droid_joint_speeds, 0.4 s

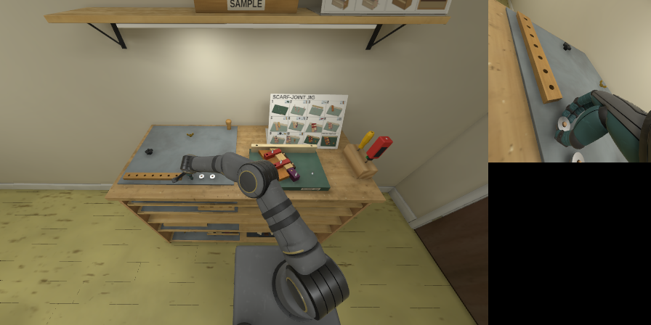R joints -26 61 33 67 -68 34 57, 510 428 885, 0 0 -100, 87 49 0, 22, tips 13 21 104, 20 56 105, 6 56 105. Torso joints 574. Base. Head 0 49. Camera 18 160 1543, 66 0 -75, 0 -100 0

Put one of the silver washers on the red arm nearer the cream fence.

[0.00, 0.00, 0.00, 0.00, 0.00, 0.00, 0.00, 0.93, 0.000, 0.008, -0.002, 0.000, 0.000, 0.000, 0.000, 0.001, -0.001, 0.000, 0.000, 0.000, 0.000, 0.00, 0.00]
